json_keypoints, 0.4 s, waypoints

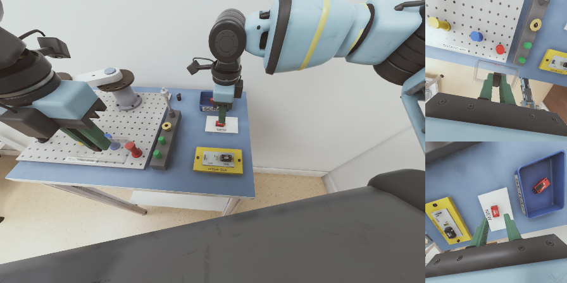R 512 -104 55, -1 0 -100, 95 -31 -1, 34. L 396 179 146, 0 0 -100, -26 -96 0, 15. Base. Head -11 56. Camera 204 -13 376, 55 -10 -83, -19 -98 0
{"right": {"points": [513.1, -103.8, 175.0, 486.2, -95.1, 55.2, 537.8, -112.0, 54.7]}, "left": {"points": [396.3, 178.5, 265.8, 391.6, 162.1, 145.8, 400.7, 195.7, 145.9]}, "base": [0.0, 0.0, 0.000], "head": [-0.188, 0.976]}

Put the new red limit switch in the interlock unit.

{"right": {"points": [513.3, -103.7, 139.3, 489.8, -96.0, 19.5, 534.5, -110.9, 19.1]}, "left": {"points": [396.1, 178.4, 266.0, 393.3, 169.3, 146.0, 398.6, 188.6, 146.0]}, "base": [-0.1, 0.1, 0.000], "head": [-0.186, 0.976]}
